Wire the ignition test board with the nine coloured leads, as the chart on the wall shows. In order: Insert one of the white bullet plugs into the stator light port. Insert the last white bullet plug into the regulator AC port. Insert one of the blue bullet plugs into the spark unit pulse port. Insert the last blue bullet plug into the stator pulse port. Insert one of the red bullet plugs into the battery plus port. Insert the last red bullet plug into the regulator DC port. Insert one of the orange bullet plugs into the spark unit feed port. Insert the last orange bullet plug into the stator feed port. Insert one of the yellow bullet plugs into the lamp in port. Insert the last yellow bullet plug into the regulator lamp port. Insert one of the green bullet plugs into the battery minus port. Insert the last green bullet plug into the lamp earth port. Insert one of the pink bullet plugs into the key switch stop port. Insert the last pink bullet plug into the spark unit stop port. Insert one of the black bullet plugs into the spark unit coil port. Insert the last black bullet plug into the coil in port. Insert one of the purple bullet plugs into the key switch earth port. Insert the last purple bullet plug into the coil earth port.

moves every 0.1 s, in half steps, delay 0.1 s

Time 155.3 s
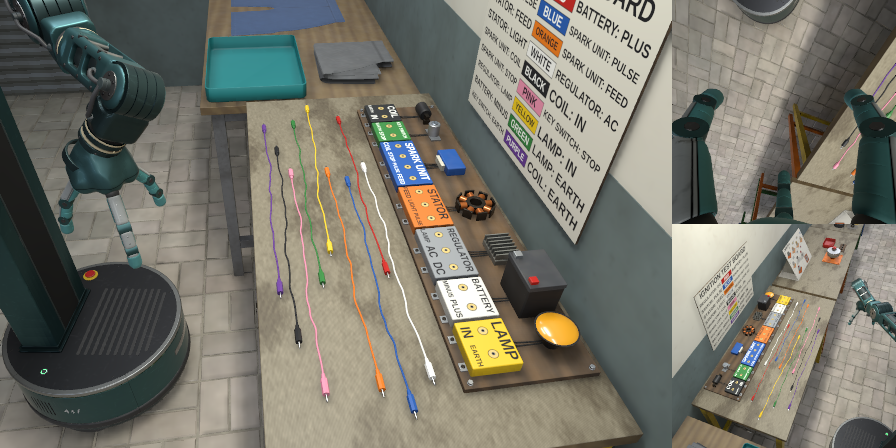C540 R422634413500600500600500501148t500416653i573542653m427542653e395568461

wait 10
B500500496
B500500486
B500500470
R497500498 B500500455
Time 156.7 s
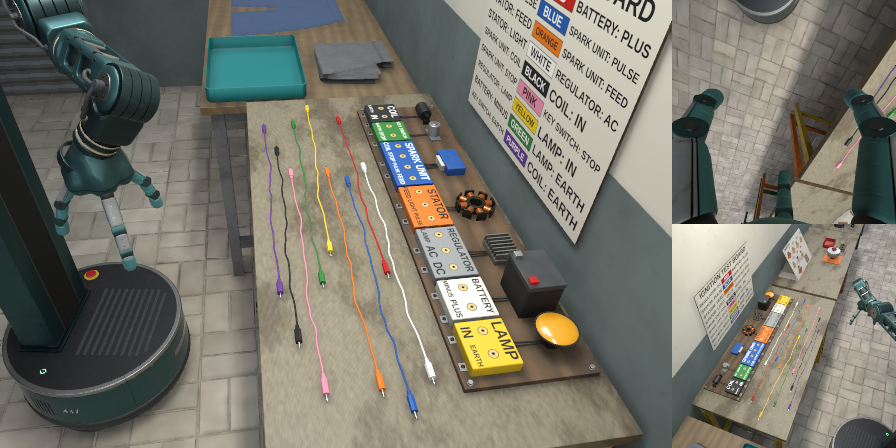C540 R418634409500600500600500497148t500416653i573542653m427542653e393568459

B500500442
B500500433
R498500499 B500500426
R498500499 B500500422
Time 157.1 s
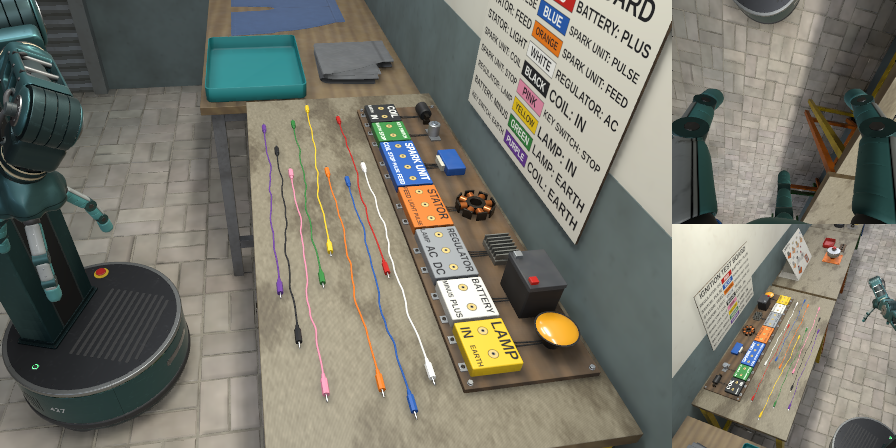C540 R395634393500600500598500479148t500416653i573542653m427542653e380568447

B500500422
B500500425
B500500431
B500500440
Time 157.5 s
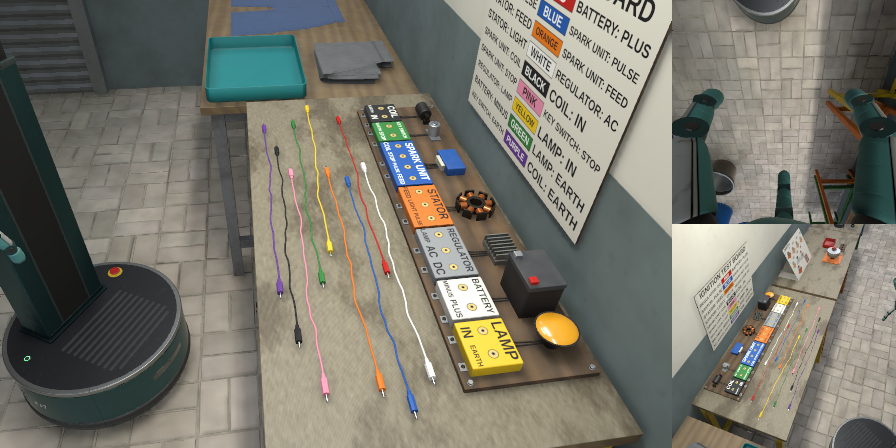C540 R365634380500600500591500459148t500416653i573542653m427542653e362568435

B500500451
R503498502 B500500465
B500500480
R504500500 B502500493
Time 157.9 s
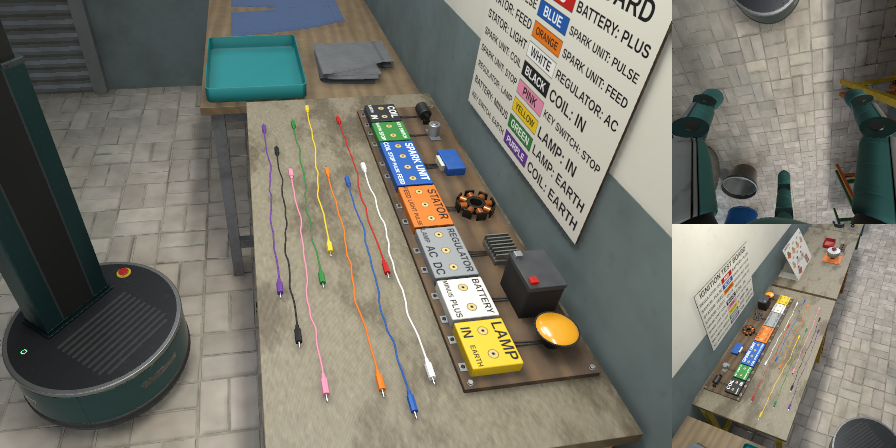C540 R349634376500600500586500449148t500416653i573542653m427542653e352568431

R504500500 B508500500
B517500501
B527500500
B537500500
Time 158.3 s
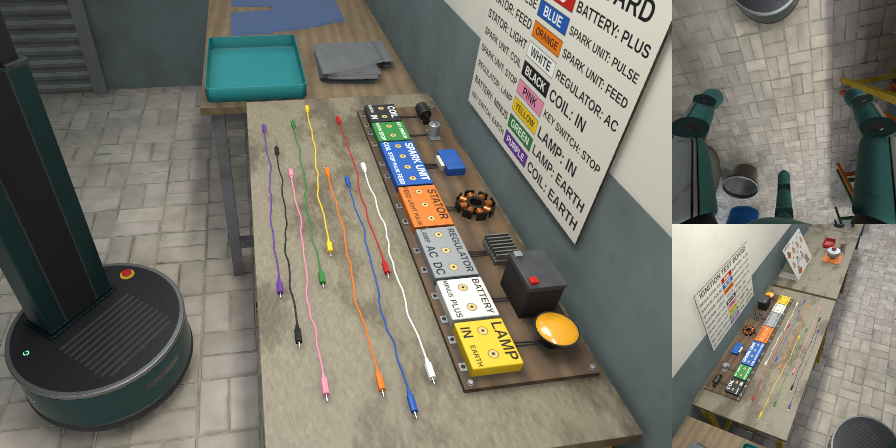C540 R354633373500600500586500449148t500416653i573542653m427542653e358567428

B546500500
B553500499
B560500499
B565500499
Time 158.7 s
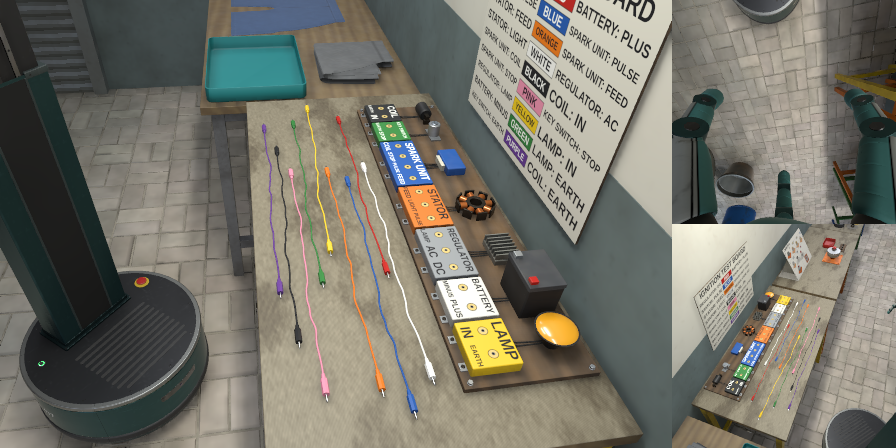C540 R372634362500600500586500449148t500416653i573542653m427542653e376567417

B569500499
B572500499
B574500499
B574500499
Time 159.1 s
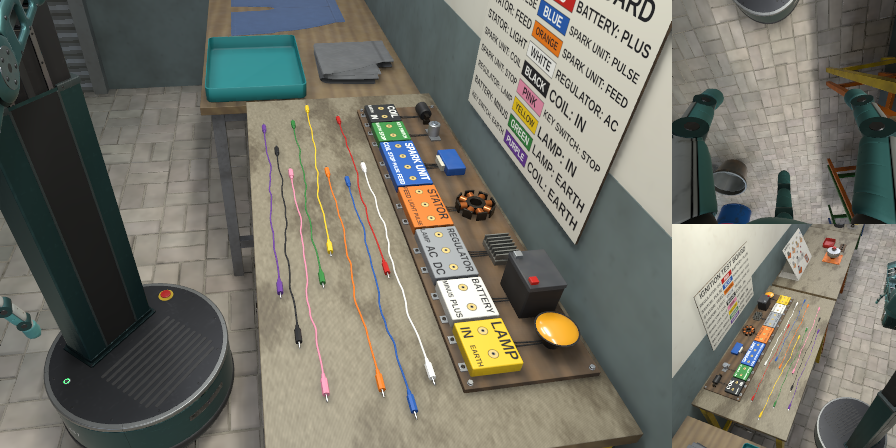C540 R397634347500600500586500449148t500416653i573542653m427542653e401567402

B572500498
B569500498
B565500499
B559500499
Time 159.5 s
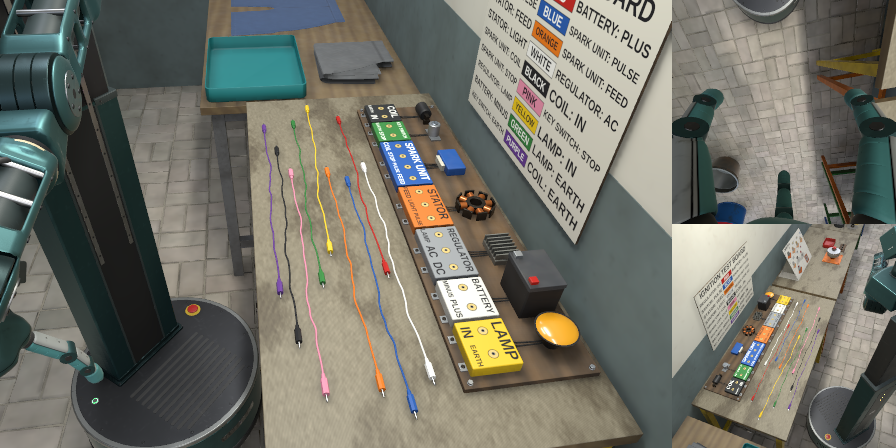C540 R421634332500600500586500448148t500416653i573542653m427542653e425567388

B553500499
B545500499
B537500500
B527500500
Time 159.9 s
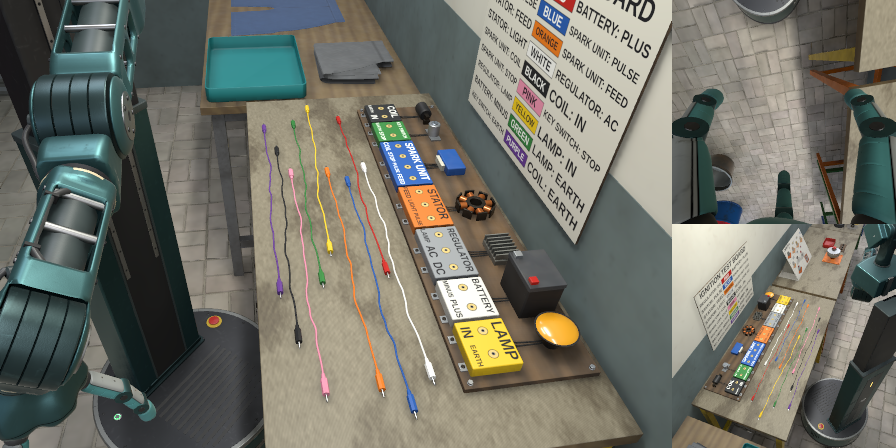C540 R438634322500600500586500448148t500416653i573542653m427542653e441567378

B517500500
hold
B501500506
B499500518
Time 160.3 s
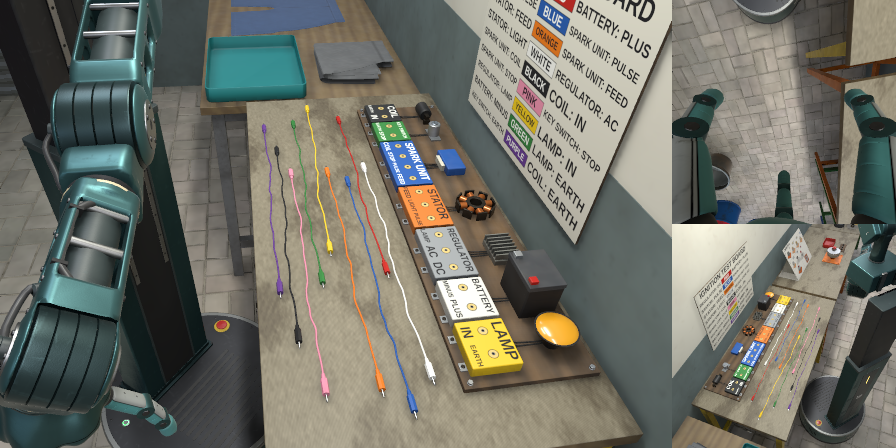C540 R442634320500600500586500448148t500416653i573542653m427542653e445567375

B500500532
R506502501 B500500545
R509502500 B500500555
B500500564
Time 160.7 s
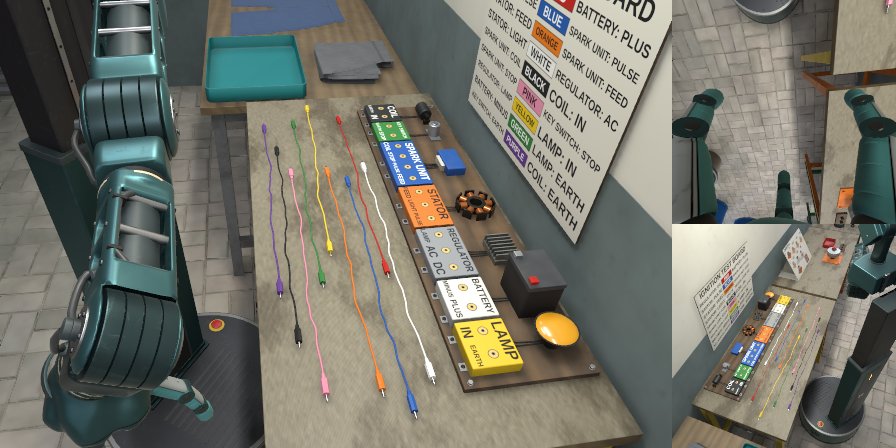C540 R459634324500600500591500459148t500416653i573542653m427542653e455567380

B500500571
R499498502 B500500577
B500500581
B500500582
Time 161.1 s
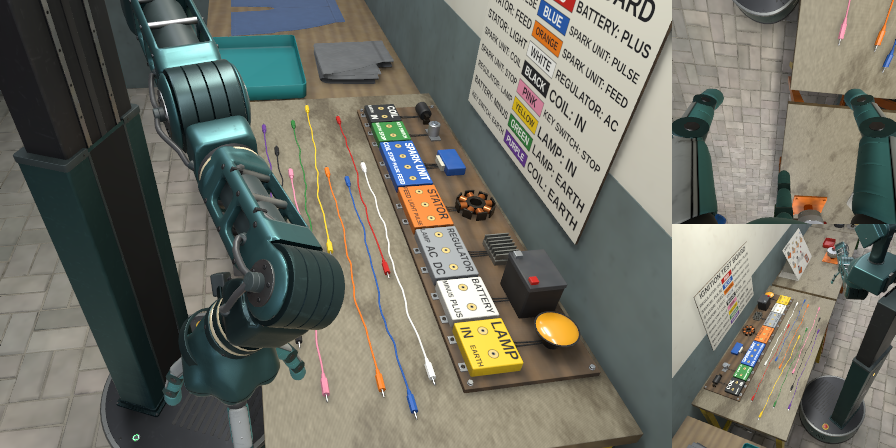C540 R488634337500600500598500479148t500416653i573542653m427542653e473567391

B500500580
B500500577
B500500571
B500500563
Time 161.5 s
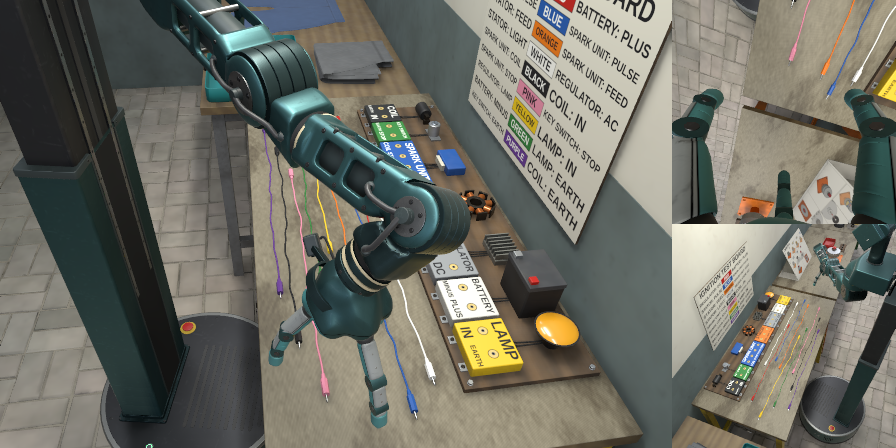C540 R515634357500600500600500501148t500416653i573542653m427542653e489567406

B500500554
R498500499 B500500543
B500500530
B500500517
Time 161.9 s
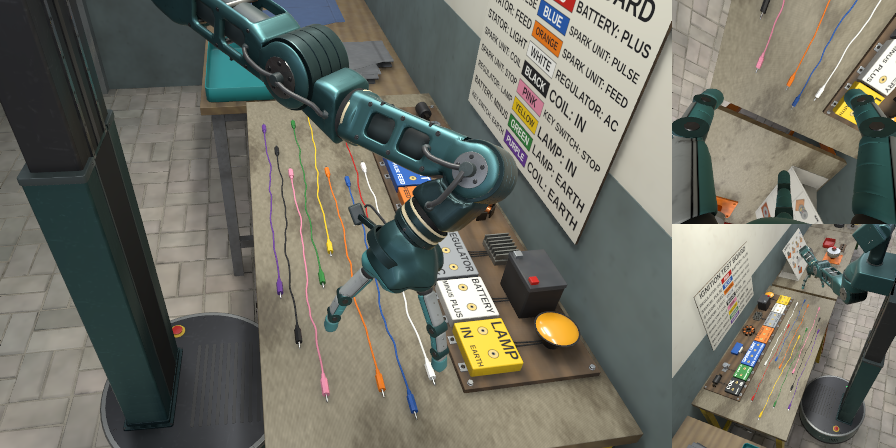C540 R528634371500600500599500514148t500416653i573542653m427542653e496567416

R498500496
hold
hold
hold
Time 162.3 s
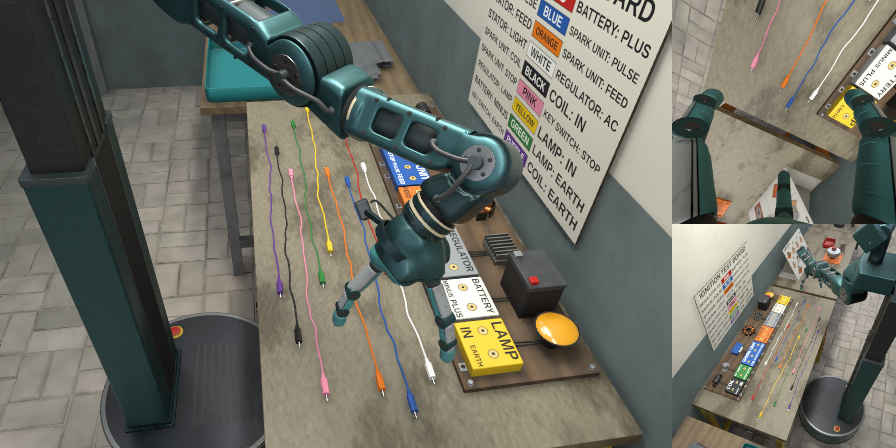C540 R529634372500600500599500515148t500416653i573542653m427542653e496567417

hold
hold
hold
hold
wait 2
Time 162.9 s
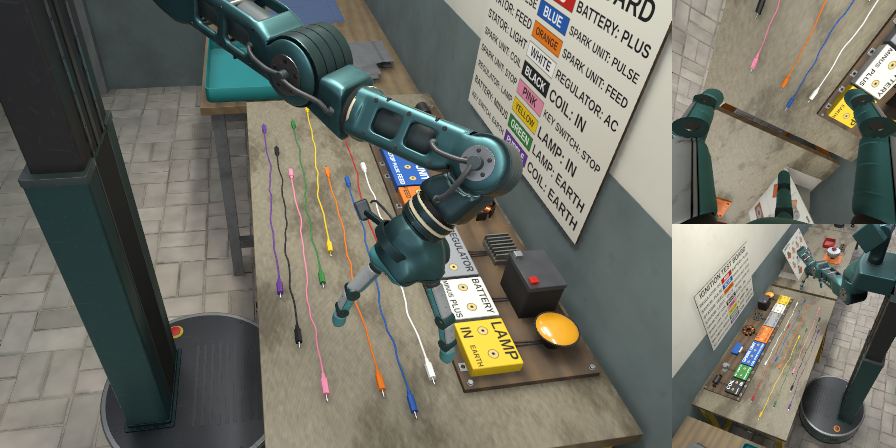C540 R529634372500600500599500515148t500416653i573542653m427542653e496567417

R515514506500506491500t500502500i499499500m501499500
R530526512502512480500t500507500i494497500m506497500
R540536518503518474500t500512500i490494500m510494500
R545540521504524472500t500511500i490494500m510494500
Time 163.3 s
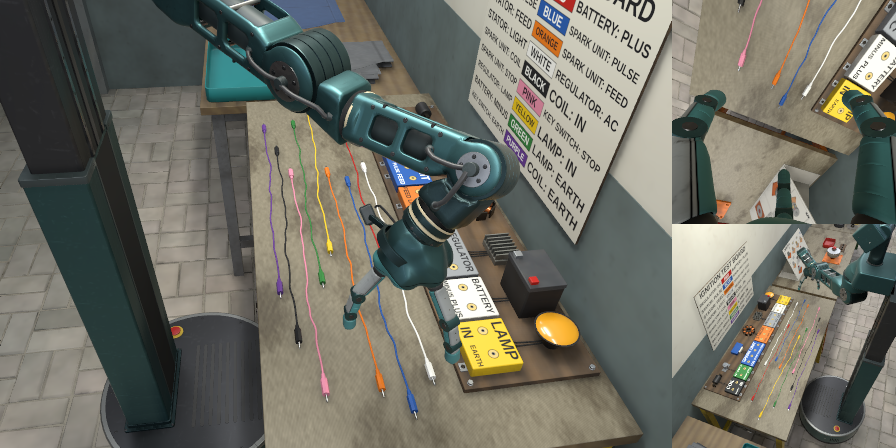C540 R534638374511599501599489508138t500423653i567539653m433539653e495571417

R547538527504528472500t500508500i491495500m509495500
R545536530506530473500t500505500i491495500m509495500
R543532534508530474500t500504500i491495500m509495500
R540528534508532477500t500506500i491495500m509495500
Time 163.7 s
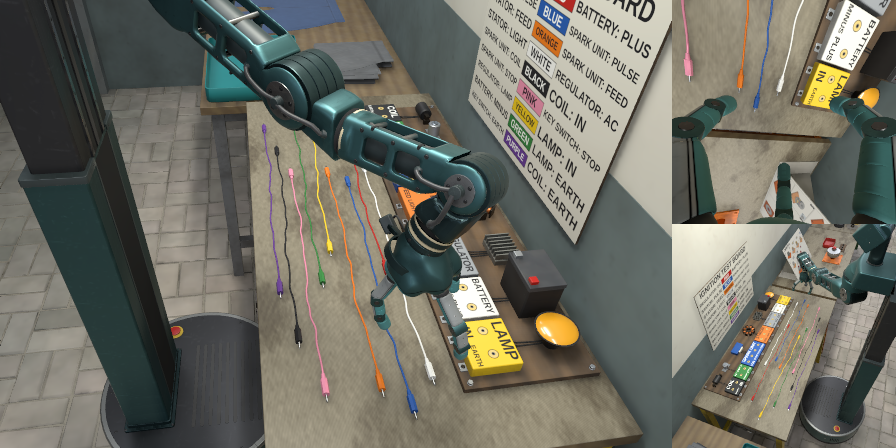C540 R544646380529596500595471486114t500432653i555532653m445532653e494579420

R538526538511534481500t500507500i491495500m509495500
R537522540513534482500t500508500i490494500m510494500
R534518542514534483500t500508500i490494500m510494500
R533514544516534484500t500508499i490494498m510494498
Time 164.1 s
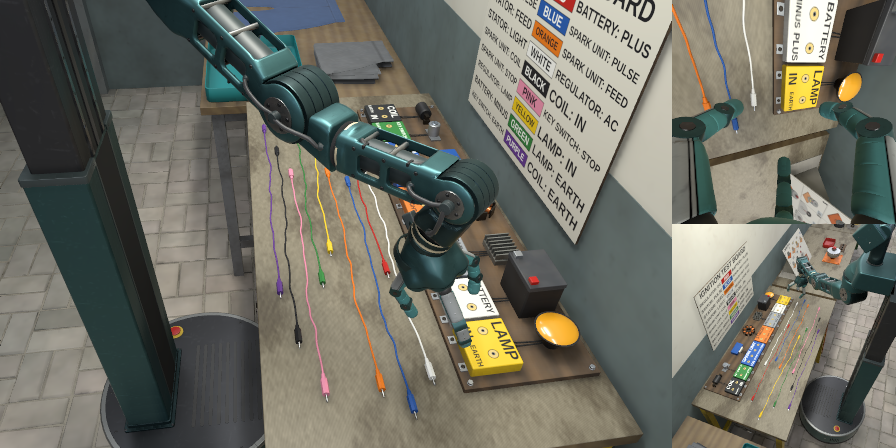C540 R552650388541591499584462462091t500441653i544526653m456526653e492586423

R531510547518532485500t500508500i490494493m510494493
R531508550519532488500t500508500i490494488m510494488
R528508553521532491500t500510499i489494486m511494486
R527506554521534491500t500512493i490494490m510494490
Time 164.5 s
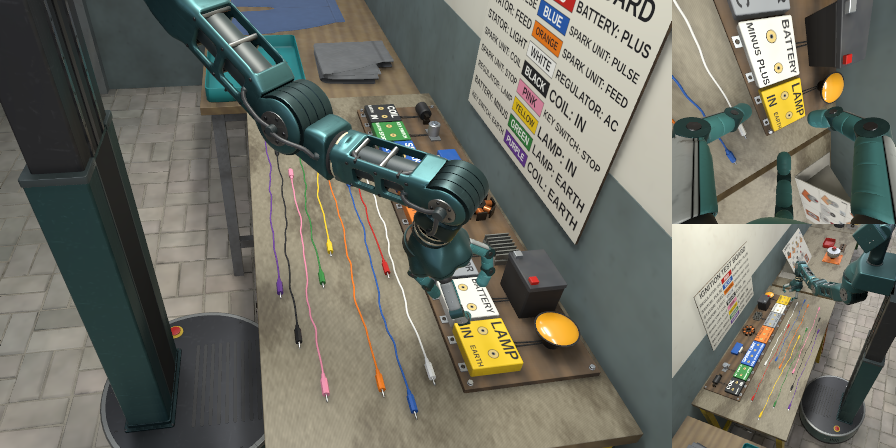C540 R559652398548588500569462438063t500452652i530518641m470518641e490592427

R521504560523534492500t500512489i490495495m510495495
R515502566524532495500t500511487i491495499m509495499
R509500572525532496500t500512490i495497499m505497499
R506500579524530498500t500509495i495497500m505497500
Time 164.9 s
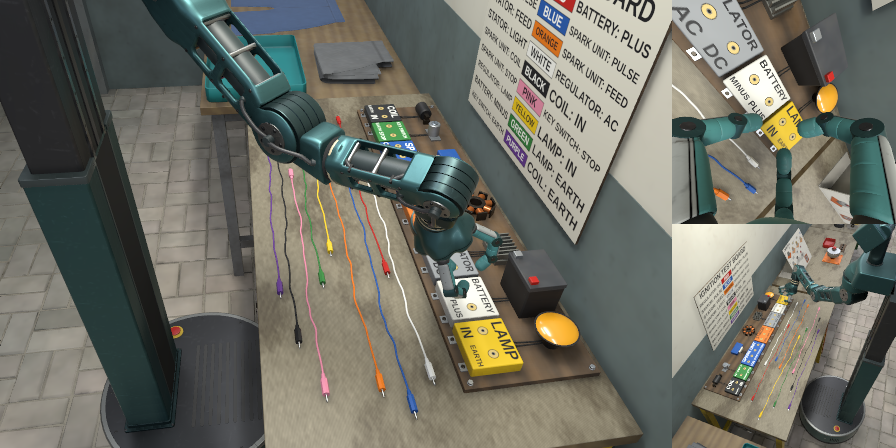C540 R562652411552586502550471418036t500468639i520512637m480512637e487601433

R497498590525530500500t500507498
R490494598526530503500t500505499
R482490605527526506500t500505500
R477484609527522509500t500503500
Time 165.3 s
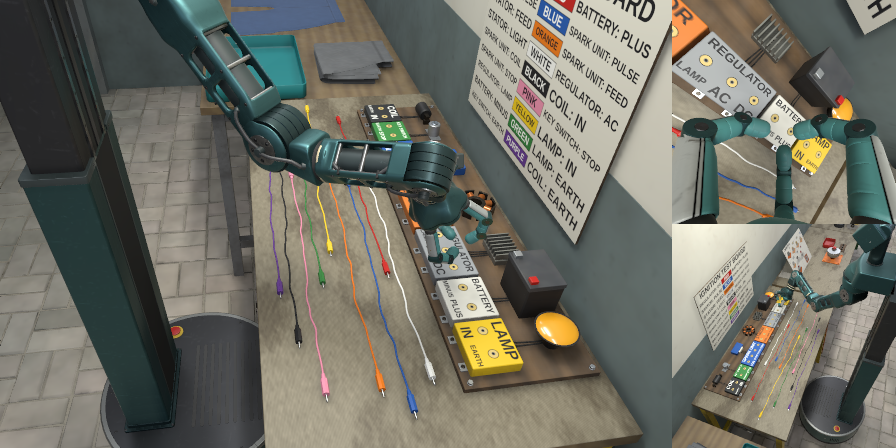C540 R561651431551586506532488406026t500476636i517510637m483510637e481611443

R471478608526520510500t500503499i496498498m504498498
R467476606524516514500t500502500i500500499m500500499
R466474605523512516500t500502499i498499498m502499498
R466474605523510516500t500502501i502501501m498501501
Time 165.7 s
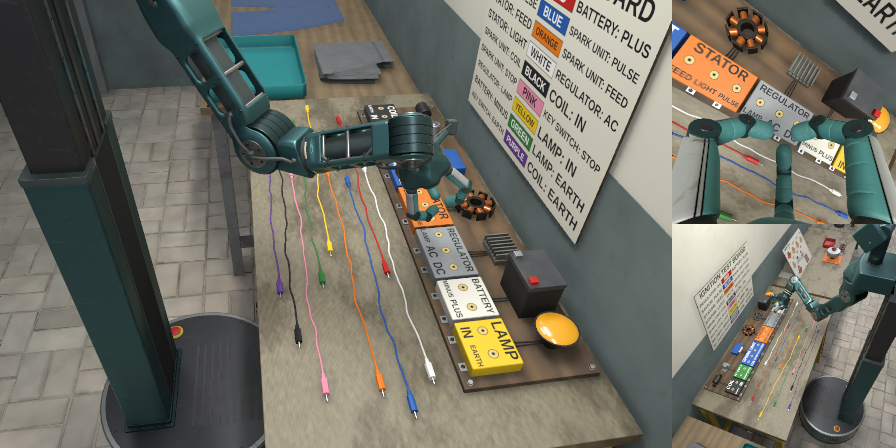C540 R554646454544588515521506402022t500479636i516509635m484509635e475618452

R464476604522508517500t500501500
R463482605524506518500
R460490606523506520500
R458500605523506520500
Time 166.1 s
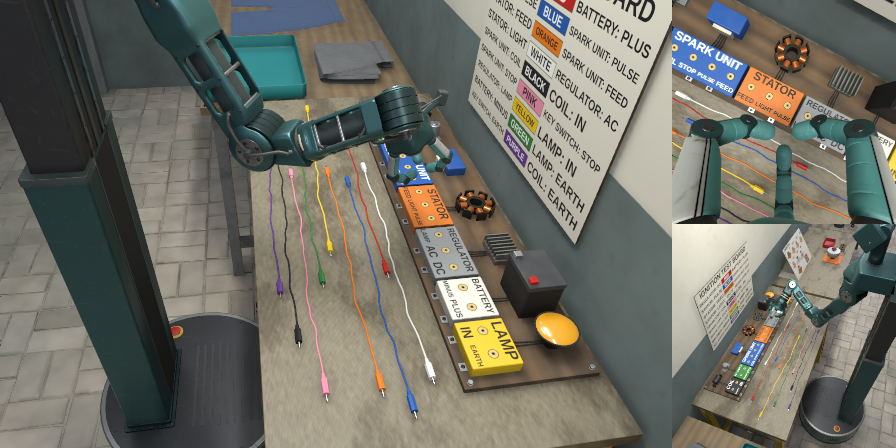C540 R546643476534590527513524404023t500480636i517510636m483510636e471621460

R458512602521508519500
R459526601522508517500
R458540598522510517500
R461550593522510517500
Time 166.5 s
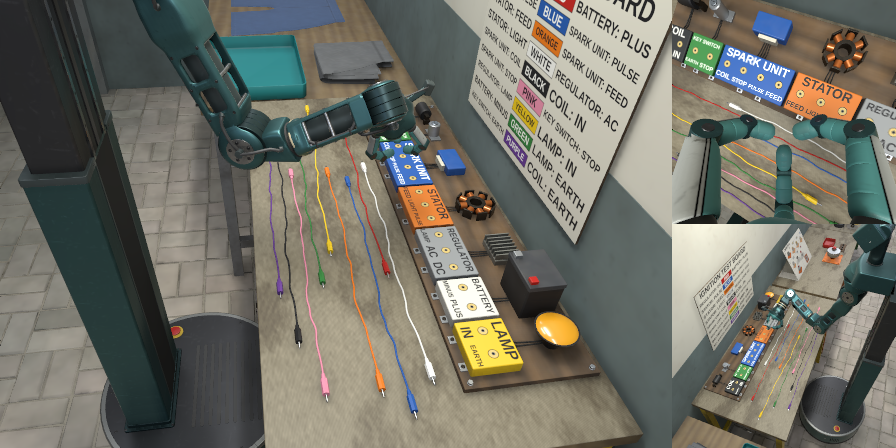C540 R538647497524589539503539408023t500480636i517510637m483510637e463626466

R462562587520510518500
R463570580518508517500
R466576572516506516500
R470578566517506514500
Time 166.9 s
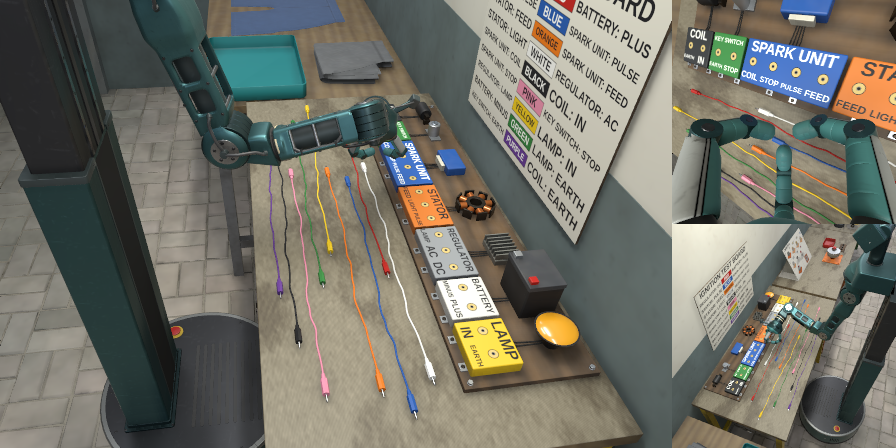C540 R530661514515586549492550414023t500480636i517510637m483510637e454628471

R474572554514504512500
R478562543510502510500
R486536524506502506500
R495514509
